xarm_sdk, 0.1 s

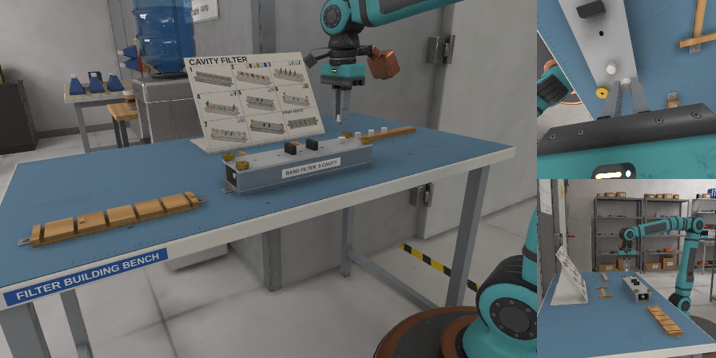R 438 249 124, 0 -1 -100, 94 34 0, 16. Camera -412 554 295, 93 -13 -36, -15 -99 -4
arm.set_servo_cartesian([437.8, 248.9, 124.0, 180.0, 0.4, 109.7])
arm.set_gripper_position(123)

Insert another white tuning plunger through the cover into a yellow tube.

arm.set_servo_cartesian([403.8, 292.3, 113.9, 180.2, -0.2, 109.8])
arm.set_gripper_position(0)
